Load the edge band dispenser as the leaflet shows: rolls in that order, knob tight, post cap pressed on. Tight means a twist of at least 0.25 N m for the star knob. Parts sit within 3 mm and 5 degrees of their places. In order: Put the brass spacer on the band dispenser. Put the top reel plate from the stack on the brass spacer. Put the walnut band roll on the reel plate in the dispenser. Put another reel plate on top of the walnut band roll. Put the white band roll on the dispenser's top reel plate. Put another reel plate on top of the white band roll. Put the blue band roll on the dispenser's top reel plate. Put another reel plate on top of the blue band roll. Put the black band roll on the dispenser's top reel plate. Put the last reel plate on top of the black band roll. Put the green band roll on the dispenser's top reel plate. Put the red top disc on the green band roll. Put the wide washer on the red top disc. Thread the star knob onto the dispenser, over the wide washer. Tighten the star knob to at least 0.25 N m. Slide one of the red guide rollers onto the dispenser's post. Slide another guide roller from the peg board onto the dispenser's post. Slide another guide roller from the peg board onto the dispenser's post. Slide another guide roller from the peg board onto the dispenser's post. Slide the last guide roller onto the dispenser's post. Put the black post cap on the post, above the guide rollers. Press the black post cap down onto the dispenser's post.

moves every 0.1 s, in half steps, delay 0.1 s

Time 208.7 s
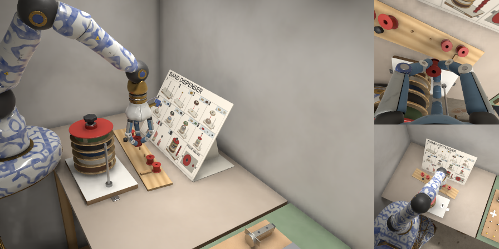C528 R462642492500600500534500406018t500481646i510506644m483511647e405531458

R463432428500502502500
R464436431
R464438433500502502500
R466438433
R466438433500502502500
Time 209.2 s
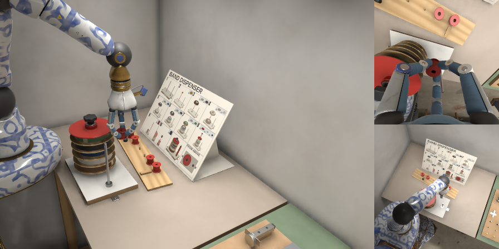C528 R453625473501600500533500405018t500481647i509506644m482511647e383520457

R469442436
R471446443501502502500
R478458457
R485472469
R494486484
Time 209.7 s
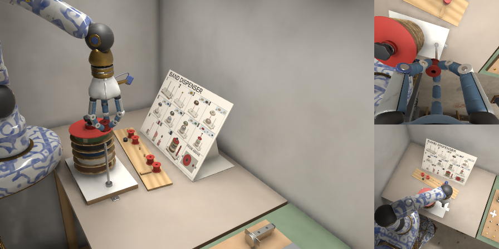C528 R445610457501600501531500405018t500481647i509506644m482511647e369517465

hold
hold
hold
R502514500498500501500
R504530501495500503500
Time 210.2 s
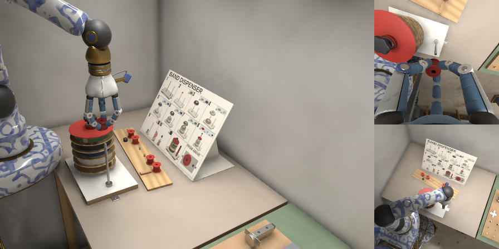C528 R444608455500600500531500405018t500481647i509506644m482511647e368517465

R506540500
R506542501497500503500
R504538501e523506473
R504532501498500501500e518506478
R502524499e512504485
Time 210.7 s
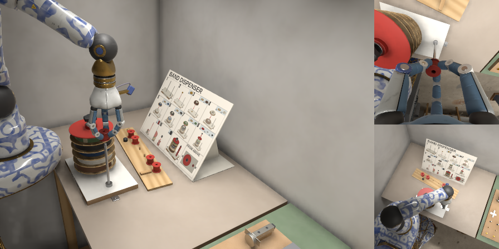C528 R445618455497600497531498405018t500481647i509506644m482510647e374518459

R500522500
R500522500501500502500
R500526500502500507500
R502530499502500515500
R502534499503502521500
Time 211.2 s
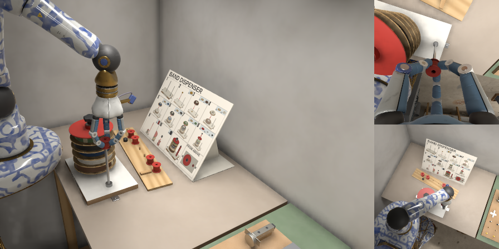C528 R445625455494600498531500405018t500481647i510506644m482510647e379520455

R504536499504502524500
R504536499506500524500
R502536499507500522500t500505498m508493495
R504538499505502522500
R502538499504502524500
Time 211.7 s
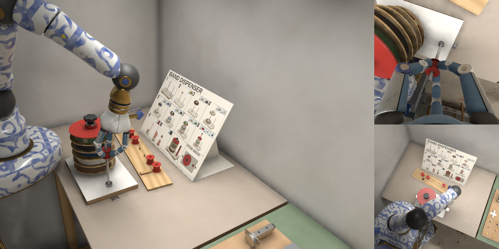C528 R446635455473596502530510405018t500481647i509506644m482510647e395528444

R504536499504500524500t500504499i501500500m507494497
R504538499505500520500e550548474
R502540499504500516500m506494497e541544477
R502542500t500505498e533534486
R502544500500500502500t500504498i501501500m505495497
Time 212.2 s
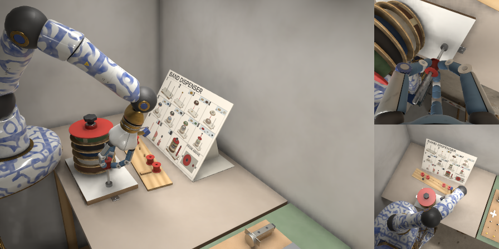C528 R446645455455589506526520405018t500480647i510506644m482510647e410541438

R500544500i502501501m504496498
R500544500
R500538500
R500530500t500503499m503497498
R500516500t500501500i499500500m501499500
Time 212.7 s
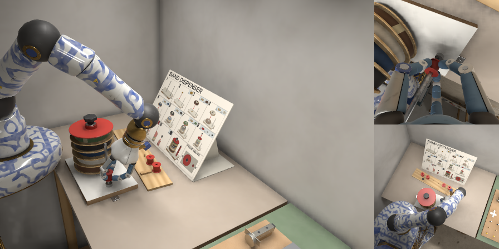C528 R446657455454588506525520405020t500480647i511507645m482510647e415547436

Rt500499500i500500499m499500500
R500496498t500498500m499500500
Rt500498500i502501500m498501500
R500496500t500497500i503502501
Rt500495500i507504501m495503500
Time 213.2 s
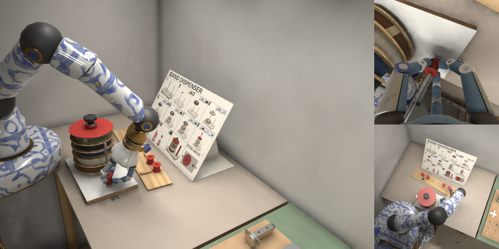C528 R446659455454589506525520405022t500478647i512507644m481511647e416548436

R500496500t500491500i512507502m493504500
R500496500i511506501m494504499
Rt500496499i509505501
R500498500
hold
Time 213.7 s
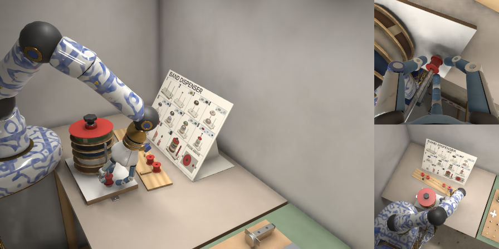C528 R446658455454589506525520405043t500469647i524514646m474515647e416547436

hold
hold
R500482500
R500462500
R500440500e474474504
R502422500e467468506
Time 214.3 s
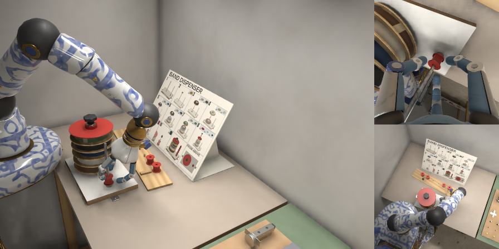C528 R446654455454589506526520405045t500470646i526515646m473516646e414545437

R502404500e462460513
R502392500e460458519
R502386500e462462521
R505392503
R519428523500500494500
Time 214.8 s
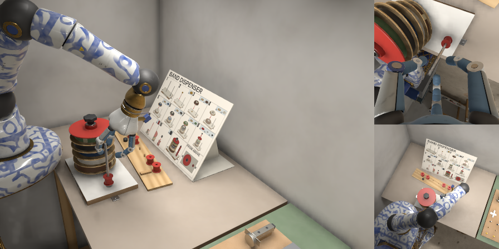C528 R447628455455589506526520405045t500470646i526515646m473516646e403534441

R536472546498498485500
R546514563497498479500
R549544568498498475500
R552564571497498472500e527514515
R555574576497498470500
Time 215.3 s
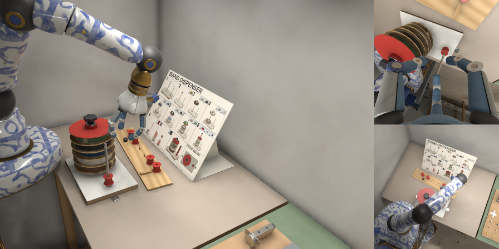C528 R456623467468595504529514405045t500470646i526515646m473516646e403532447

R553582576497498470500
R552586571497498470500
R546580563498498475500
R538572553497498479500
R527556538498498483500
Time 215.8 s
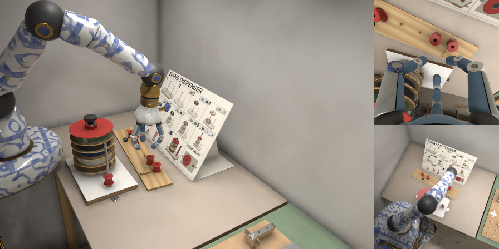C528 R470645486491600501533504406045t500470646i526515646m473516646e414539455

R518538525499498487500
R510518511
R501506502501500496500
Re500498494
hold
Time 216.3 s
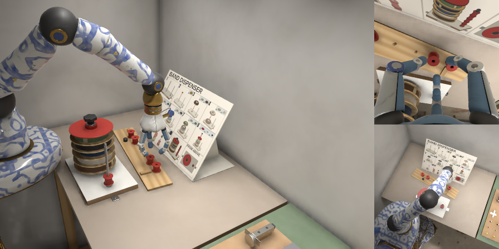C528 R475654493499600500534500406045t500470646i526515646m473516646e418542459

hold
R500512500
R500526500
R500536498
R500538498t500502500i499499500m502499500
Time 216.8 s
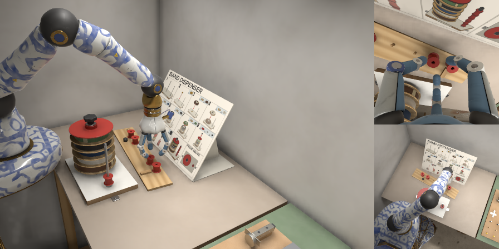C528 R475656493500600500534500406045t500470646i526515646m473516646e420543459

R500530500t500507500i494496500m507496500
R500522500t500511500i491495500m510494500
R500512500t500511500i491495500m510494500
Rt500501500i499500500m501499500
Rt500503499i495497498m505497498
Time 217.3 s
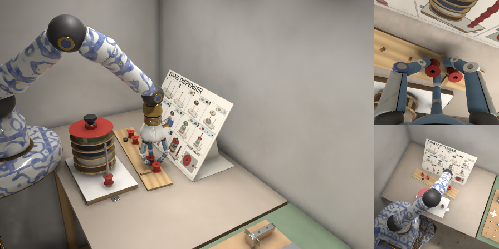C528 R475664492500600500534500406027t500479646i519511646m481511647e423547460

Rt500504498i495497498m506496497
Rt500506498i494496498m507495497
hold
Ri497499499
hold
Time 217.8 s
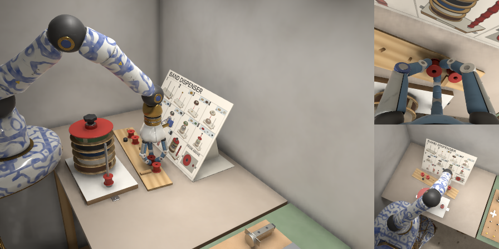C528 R475664492500600500534500406020t500480646i513507644m484511646e423547460

Rt500505499m504494498
Ri499499500
hold
hold
R500482500
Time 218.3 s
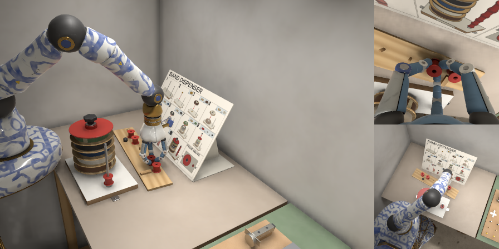C528 R475664492500600500534500406019t500481647i512507644m484511646e423547460

R498462500e484482492
R490444491e471470486
R480432480e456460485
R466424462500502500500e439448480
R453422449e425442477
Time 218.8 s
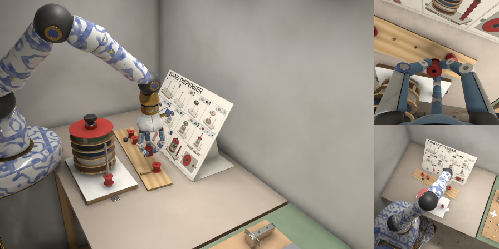C528 R472650489500600500534500406019t500481647i512507644m484511646e416540457

R448422439500502502500e417444479
R446422437e413448486
R446424437500502502500e410452496
R448426437500502502500i499500499m504493497
R449426440
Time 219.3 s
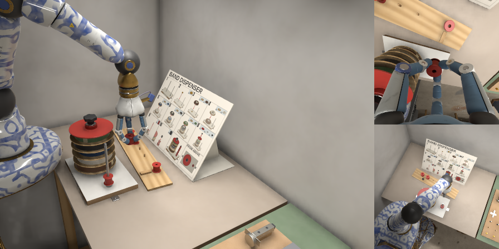C528 R458629473501600500533499405019t500481647i512507644m484511646e393525453

R451426442501502504500
R455432443
R460438446500502502500
R469452459
R478466472
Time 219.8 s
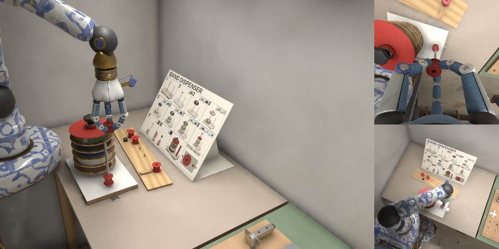C528 R446611458501600500531499405019t500481647i511507644m483510646e372517462

R490482483
hold
R500500500
hold
R500502500
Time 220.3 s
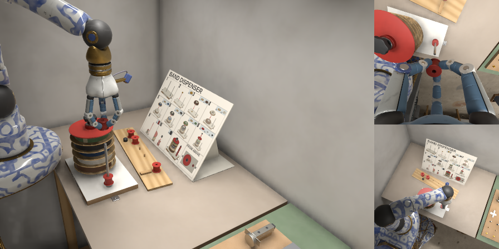C528 R444608455500600500531500405019t500481647i511507644m483510646e368517465

R500514500501500502500t500505497i501500500
R502528500
R504538501503500503500
R502542500503500503500
R500538500
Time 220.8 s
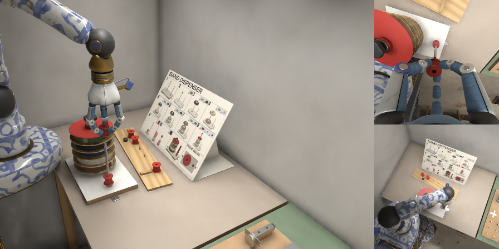C528 R445615455498600501531502405019t500481646i512507644m483510646e372517462

R502532500502500500500
R502526500
R500522500
R498520500500500502500i499499500m503493498
R500522500501500504500
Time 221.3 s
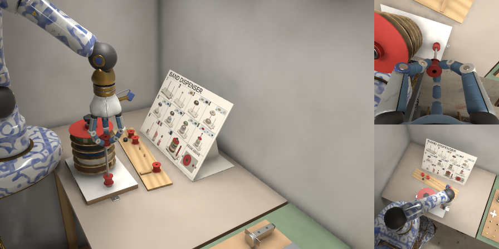C528 R445623455496600502531503405019t500481646i512507644m483510646e377519457

R502528499503500511500e535516461
R504532499503500519500
R504534499505500522500
R504534499506500524500
R502534499506500524500m506495497
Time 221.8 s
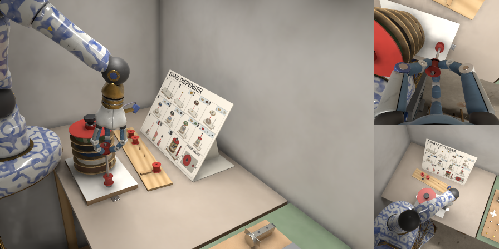C528 R445631455482598506530511405019t500481646i511506644m482509647e387524448

R504536499504500524500
R504536499505498522500t500504499i501501501m505496498
R504536499507498522500t500503499i502501501m504497498
R502536499505500522500m505497498
R502538499503500521500t500505498i501500500m506497497
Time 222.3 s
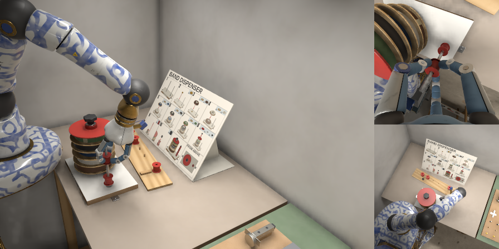C528 R445641455460591510527522406020t500480646i512507644m481509647e403535439

R502540500503500513500m507497497
R502540500t500504499i502501501m505498498e525530484
R502536500i503502502
R502530500t500503499i502501501m504498498
Rt500501499i501500500m501499499
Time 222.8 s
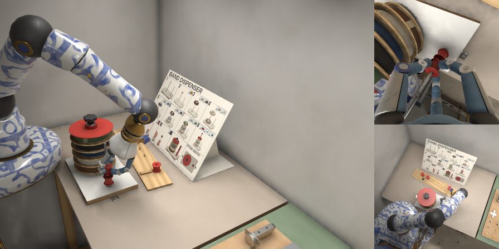C528 R445651455453588512525526407020t500480647i511506643m482509647e412544435

Rt500499500i501500500m499500500
Rt500499500
R500496498t500498500i502501500m499501500
Rt500497500i503502501m498501500
R500496500t500494500i507504501m495503500
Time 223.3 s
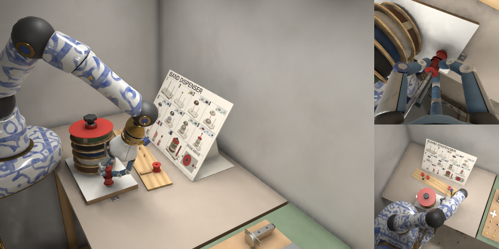C528 R445652455454588512525526407023t500478647i512507643m480510647e412545435

Rt500491500i511507503m494504500
R500496500t500493500i511506503m495504500
R500496500t500497500i508505502
Ri505503501
R500498500
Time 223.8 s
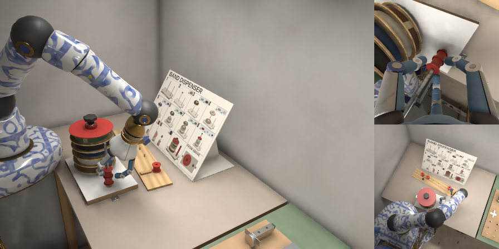C528 R445651455454588512525526407043t500469647i524514646m474515647e412544435

hold
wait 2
R500484500
R500468500
R502448500
R502430500
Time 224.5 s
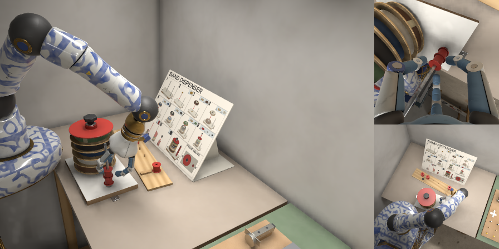C528 R445648455454588512525526407045t500469647i526515646m473515647e411542436

R502414500e468468512
R502402500m501500500e466470512
R504398499
R507406504502496500500
R524452521504484491500
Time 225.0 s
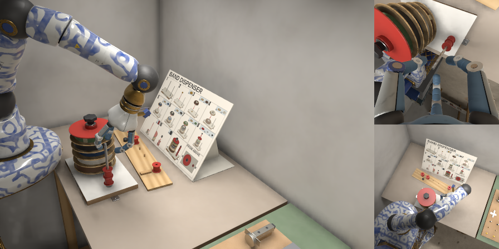C528 R446624455454588512525525407045t500469647i526515646m474515647e401533440

R544502538509470480500
R556536547511462474500
R557554550507460471500e525516500
R559568550506460469500
R563576553504460468500
